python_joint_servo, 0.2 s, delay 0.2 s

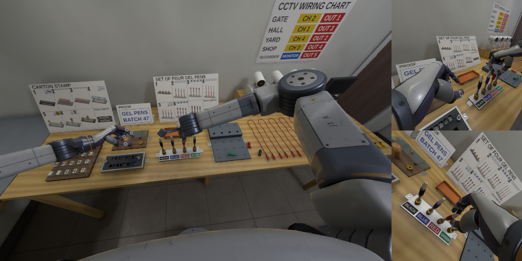R joints 93 19 -115 105 46 -62 93, 540 5 137, 0 -1 -100, 98 19 0, 17, tips 15 31 125, 24 62 125, 6 63 125, -10 40 66, -21 39 59. L joints 93 71 -127 99 22 23 98, 533 249 174, 3 -73 -68, -92 24 -30, 10, tips 15 -29 124, 15 -64 125, 7 -44 74, -10 -40 66, -21 -39 60. Torso joints 730. Base. Head -7 49. Camera 127 -10 659, 66 -8 -75, -12 -99 0
right.servo_j([1.630, 0.334, -2.000, 1.827, 0.805, -1.090, 1.616])
right.gripper.move(0.017)
right.move_thumb(0.015, 0.031, 0.125)
right.move_index(0.024, 0.062, 0.125)
right.move_middle(0.006, 0.063, 0.125)
right.move_ring(-0.010, 0.040, 0.066)
right.move_little(-0.021, 0.039, 0.059)
left.servo_j([1.622, 1.237, -2.212, 1.734, 0.382, 0.401, 1.718])
left.gripper.move(0.010)
left.move_thumb(0.015, -0.029, 0.124)
left.move_index(0.015, -0.064, 0.125)
left.move_middle(0.007, -0.044, 0.074)
left.move_ring(-0.010, -0.040, 0.066)
left.move_little(-0.021, -0.039, 0.060)
torso.move(0.730)
base.move(0.000, 0.000, 0.000)
head.move(-0.120, 0.849)

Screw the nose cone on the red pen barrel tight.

right.servo_j([1.765, 0.400, -2.170, 1.763, 1.113, -0.496, 0.854])
right.move_middle(0.006, 0.064, 0.125)
left.servo_j([1.639, 1.240, -2.222, 1.739, 0.372, 0.401, 1.733])
left.move_middle(0.006, -0.044, 0.073)
torso.move(0.726)
